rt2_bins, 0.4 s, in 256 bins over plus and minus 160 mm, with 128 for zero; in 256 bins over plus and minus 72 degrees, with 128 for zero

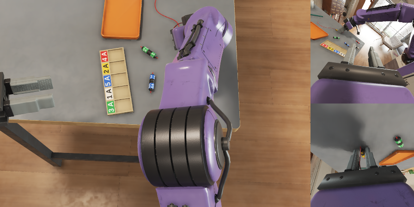R 663 -297 18, 49 9 -86, -18 98 0, 22. L 474 8 179, 12 -98 -15, -92 -17 36, 40. Camera 200 -170 769, 36 -4 -93, -11 -99 0

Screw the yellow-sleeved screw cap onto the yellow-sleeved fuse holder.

0 119 127 150 128 128 128 146 128 128 128 128 128 128 147
